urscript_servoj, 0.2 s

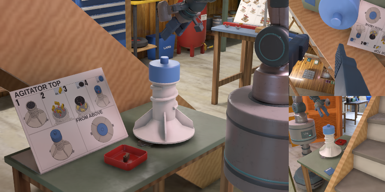R joints -16 -2 144 11 -7 -11, 478 126 421, 69 18 -71, -26 97 -1, 60. Torso joints 255. Base. Camera -925 1053 778, 81 -48 -34, -51 -86 0
servoj([-0.2877, -0.0331, 2.5120, 0.1988, -0.1276, -0.1865])
rq_move(85)
set_torso([0.255])
set_base([0.000, 0.000, 0.0000])

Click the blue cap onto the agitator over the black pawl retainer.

halt
